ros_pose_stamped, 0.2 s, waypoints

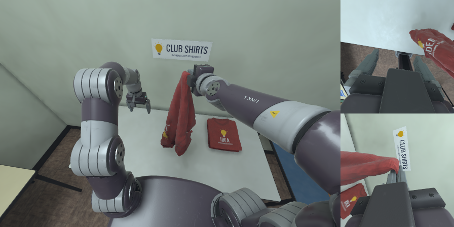R 473 -7 803, 89 34 -31, 32 2 95, 6. L 477 257 536, 0 0 -100, 0 -100 0, 94. Base. Camera 19 12 1087, 64 9 -77, 15 -99 0
right_pose: {position: {x: 0.4732, y: -0.0066, z: 0.8034}, orientation: {x: 0.489, y: 0.644, z: 0.499, w: 0.310}}
right_gripper: {position: 0.0065}
left_pose: {position: {x: 0.4771, y: 0.2565, z: 0.5363}, orientation: {x: 1.000, y: 0.000, z: -0.001, w: 0.000}}
left_gripper: {position: 0.0940}
base: {forward: 0.0000, left: 0.0000, turn_left: 0.000}

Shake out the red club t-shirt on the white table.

right_pose: {position: {x: 0.4730, y: -0.0061, z: 0.8213}, orientation: {x: 0.489, y: 0.644, z: 0.500, w: 0.310}}
right_gripper: {position: 0.0040}
base: {forward: 0.0001, left: 0.0000, turn_left: 0.000}
